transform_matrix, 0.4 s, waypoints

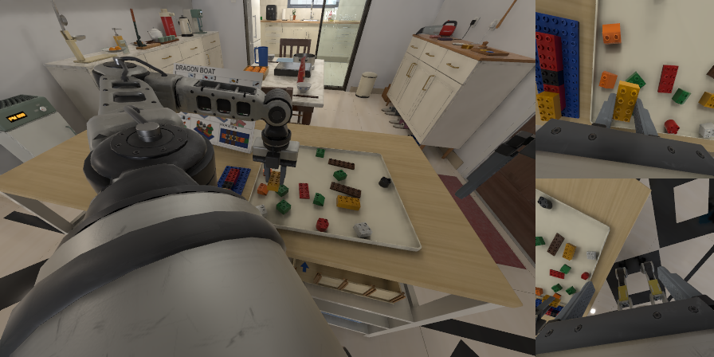R 403 27 263, 0 0 -100, 0 -100 0, 110. L 273 389 82, 1 0 -100, 75 -67 1, 31. Base. Head 62 44. Camera 79 72 447, 34 63 -70, 88 -47 0
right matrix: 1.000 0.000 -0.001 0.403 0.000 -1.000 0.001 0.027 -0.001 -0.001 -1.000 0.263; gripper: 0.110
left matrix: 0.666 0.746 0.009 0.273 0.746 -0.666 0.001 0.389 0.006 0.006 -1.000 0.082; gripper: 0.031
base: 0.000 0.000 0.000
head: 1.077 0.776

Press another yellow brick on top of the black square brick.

right matrix: 1.000 0.000 0.000 0.402 0.000 -1.000 0.000 0.027 0.000 0.000 -1.000 0.263
left matrix: 0.643 0.765 0.002 0.180 0.765 -0.643 0.005 0.470 0.005 -0.001 -1.000 0.081; gripper: 0.021
head: 1.074 0.775
